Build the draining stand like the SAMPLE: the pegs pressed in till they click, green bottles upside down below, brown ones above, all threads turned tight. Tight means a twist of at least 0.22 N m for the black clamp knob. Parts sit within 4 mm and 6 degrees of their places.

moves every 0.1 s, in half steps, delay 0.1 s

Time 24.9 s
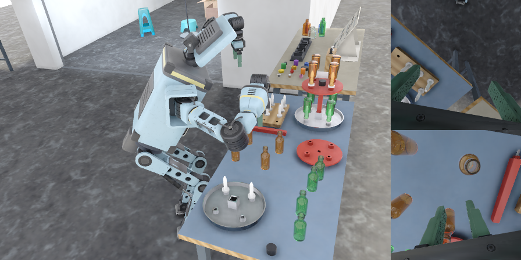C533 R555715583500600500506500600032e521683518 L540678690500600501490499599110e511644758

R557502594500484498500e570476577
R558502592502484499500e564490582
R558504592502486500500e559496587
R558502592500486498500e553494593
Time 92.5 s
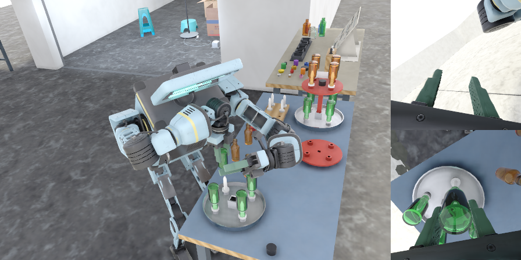C533 R505701502500600500565500576041e439655464 L502664442406491466472577558044e566698531

L500500500
hold
hold
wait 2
R500498500
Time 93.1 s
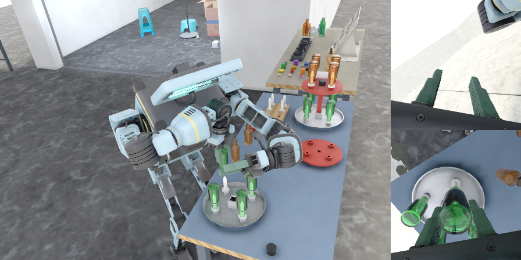C533 R505701502500600500565500576041e439655464 L502664442406491466472577558044e566698531

hold
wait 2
R503516497
R505536495
R503548497
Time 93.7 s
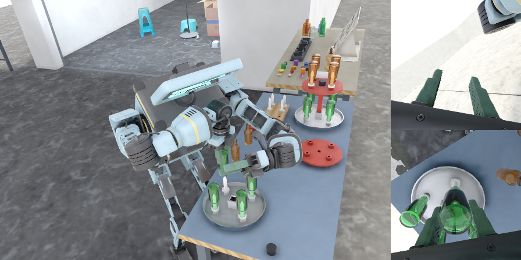C533 R505703502500600500565500576041e439656463 L502664442406491466472577558044e566698531

R500554498
R500568498
R500578498e506536493
R500554500
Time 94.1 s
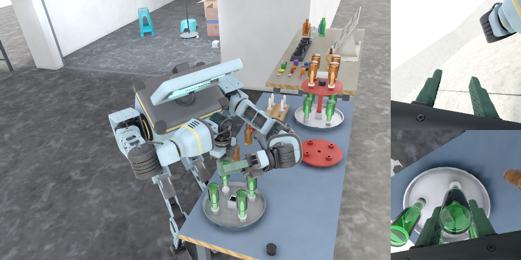C533 R506717501500600500564500576041e440663461 L502664442406491466472577558044e566698531

R500524502500500500519
R500512500
hold
hold
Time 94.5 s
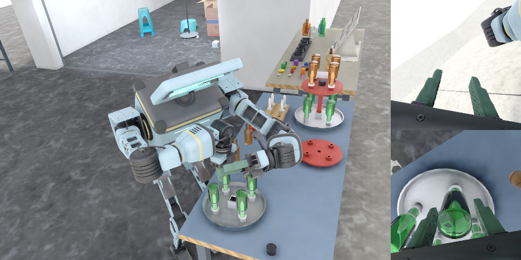C533 R506722501500600500565500576060e440666461 L502664442406491466472577558044e566698531

R500492502 L500492500
R500466502 L500458500
R500438500 L500426500
R500414500 L498428501
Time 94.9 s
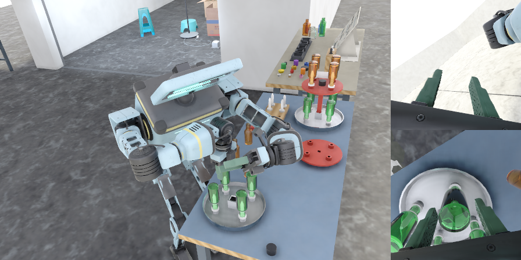C533 R506717501500600500564500576060e440665461 L502658442406491466472577558044e566696530

R500402502 L498450500e499460494
R500416502 L500476500500500500500
R500442500e497466512
R500470500
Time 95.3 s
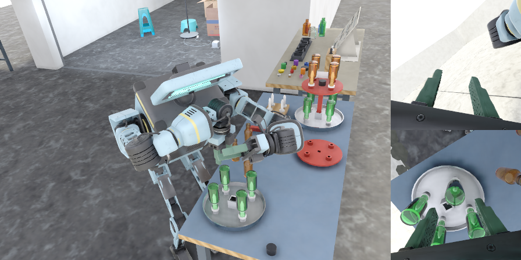C533 R506699501500600500565500576060e439656463 L502649442406492466472577558044e565687529

hold
hold
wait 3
B499497504
B497493510
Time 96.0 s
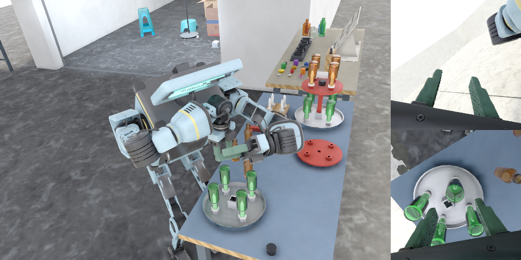C533 R506697501500600500565500576060e439653464 L502649442406491466472577558044e565687529

B496487516
B494481522
R499500498 B493476529
B492473534
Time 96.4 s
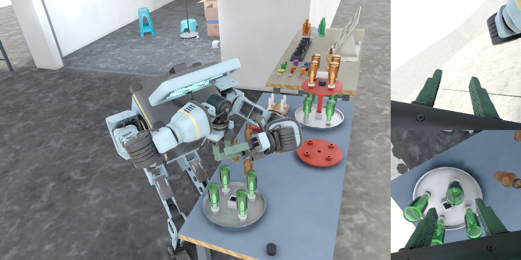C533 R504697503500600500561500579060e439653463 L503649443408491462470577556044e562687533

B491469538
B490467541
R498500500 B490465544
B490464544
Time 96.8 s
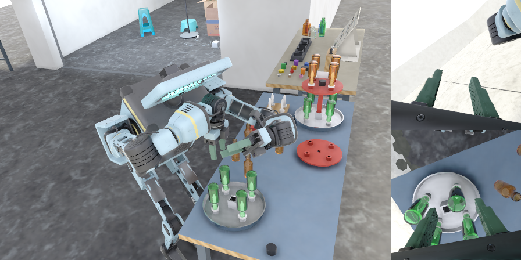C533 R500697506500600500551500586060e440653459 L506649447413491452463577552044e554687542

B489464544
B489465543
B490466542
B491468539
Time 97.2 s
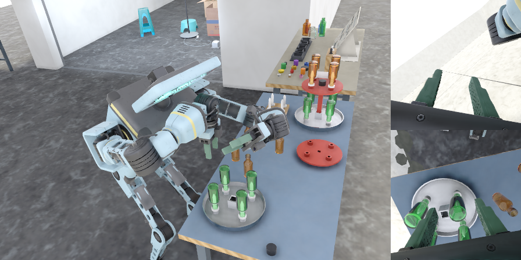C533 R494697508500600500539500592060e441653454 L508649451420492440457577547044e543687552

B492472535
B493476530
B494480525
B495485519
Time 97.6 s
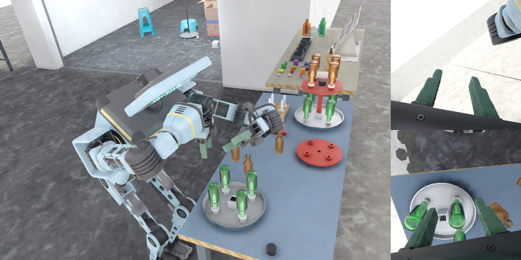C533 R489697510500600500529500596060e443653450 L509649454427492432452577542044e533687559

L502500500 B497491512
B499496505
hold
hold
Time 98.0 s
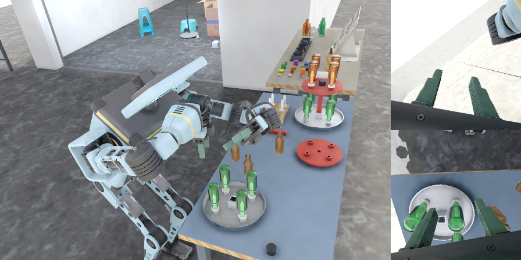C533 R487697510500600500525500597060e443653448 L510649455430492429450577540044e529687561

hold
hold
L515522539505494487506
L532544578509488473500
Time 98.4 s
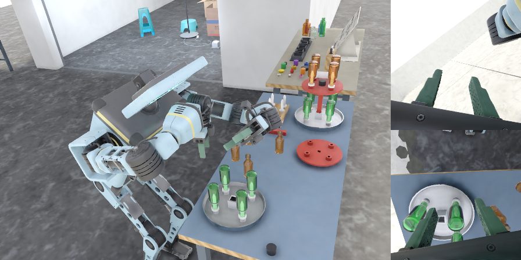C533 R487697510500600500525500597060e443653448 L511651458431495428452578540050e532688565

L543552595510484467500
L537554593510486467500
L535554591512488468500
L537554591514488466500
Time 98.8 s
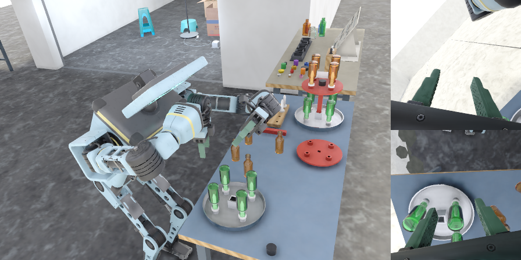C533 R487697510500600500525500597060e443653448 L518661476440514421466584541050e539689584

L539552592514490466500e510482601
L539552592514492466500e503484597
L539552594514492466500e497484598
L539552594515492465500e490490590
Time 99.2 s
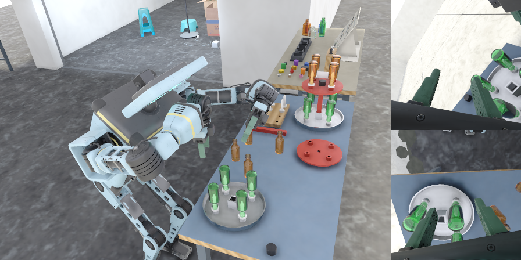C533 R487697510500600500525500597060e443654448 L528675499455539420486586549050e541686612

L539552592516494467500e485492585
L539552592516494467500
L541552594518494467500
L540550596518494467500
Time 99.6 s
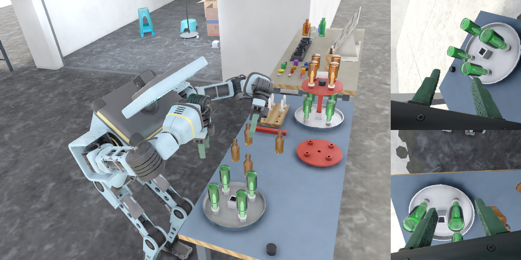C533 R487697510500600500525500597060e443654448 L536685517469556423502582558050e538685626

L538550596518496467500
L538550598520496468500
L535548599520496468500
L532546598522498470500
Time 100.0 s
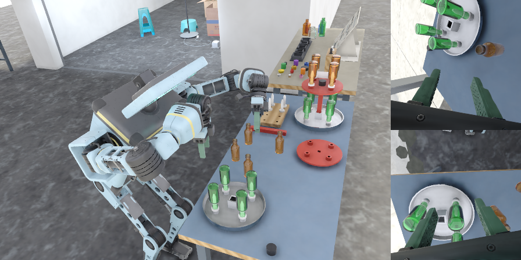C533 R487697510500600500525500597060e443653448 L545697542490573432521568570050e529684647

L529546600522498470500
L529546602522498470500
L531544602524498471500
L531544602526498471500
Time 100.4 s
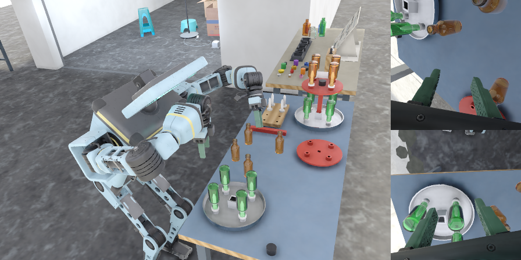C533 R487697510500600500525500597060e443653448 L551706562507582444532552579050e520683659

L529544602526500471500
L528544606526500471500
L528542606527500474500e439490547
L524542603527498476500
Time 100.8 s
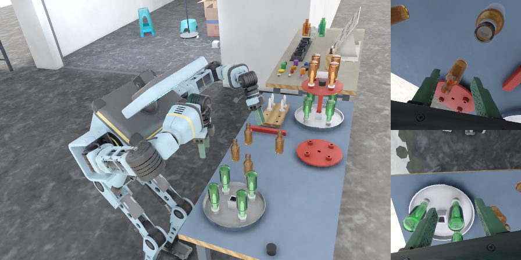C533 R487697510500600500525500597060e443653448 L557715585525588460540528587050e507679671

L517544601527498476500
L505546596526500479500
L493548587518500486500
L483550576510500492500e432486527
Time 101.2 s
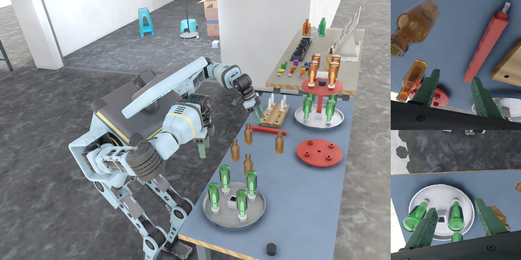C533 R487697510500600500525500597060e443653448 L559725606540589477543504590050e492676679

L477550560
L476544546
L486526525
hold
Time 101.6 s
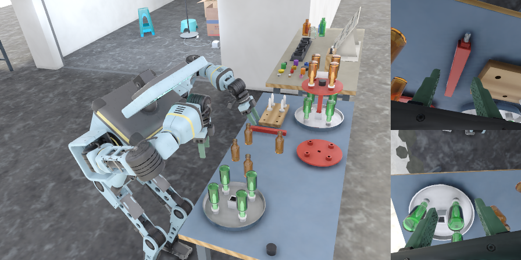C533 R487697510500600500525500597060e443653448 L555735619542588480543500590050e479673683

L500502500
hold
L500504500
L498524501
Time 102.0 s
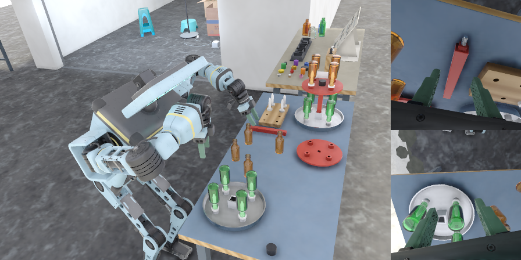C533 R487697510500600500525500597060e443653448 L555736619542588480543501590050e478673684

L494546501
L496550501
L498538500500500498500
L500520500
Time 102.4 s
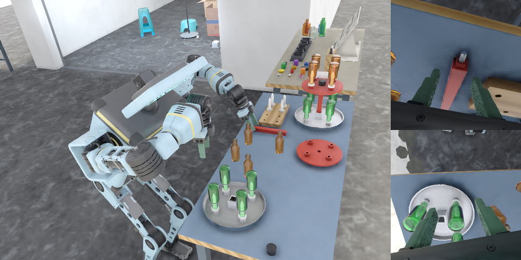C533 R487697510500600500525500597060e443653448 L554745619542588480543500590050e480672683

hold
L500500500
L500500500500500500460
L500500500500500500460
L500500500500500500460
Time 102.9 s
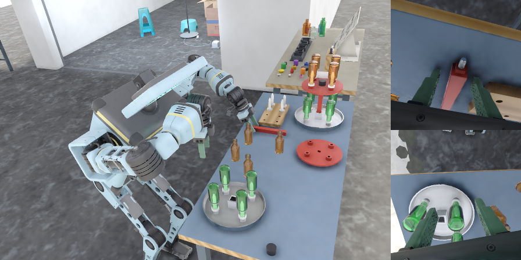C533 R487697510500600500525500597060e443653448 L554746619543588480543500590050e481673683

L500500500500500500464
hold
hold
R495500495500502500500 L500494500e498508500
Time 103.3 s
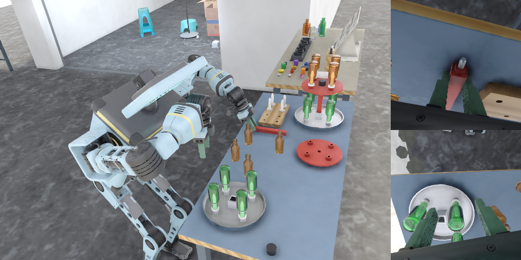C533 R487697510500600500525500597060e443653448 L554746619543588480543500590021e481673683

R467498465500510500500 L500466500e489504502
R438494433500520500500 L499434498e483496502
R425494420500524500500 L490408489e481494503
R423496417500524500500 L486396482e487494501
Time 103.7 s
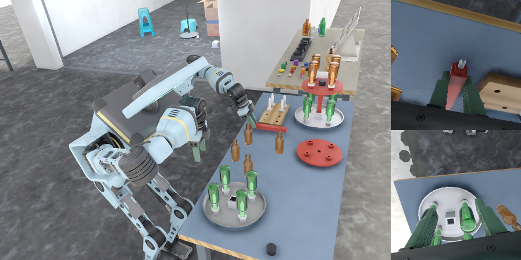C533 R481696503500600500533500595060e436653441 L554739619542588480543500590021e478673684

R425498420500524500500 L481396477e496500501
R423500417500526500500 L478396474e504504499
R423500419500526502500 L475398469498498501500e520504495
R425500420500524502500 L474400465495496505500e532506494
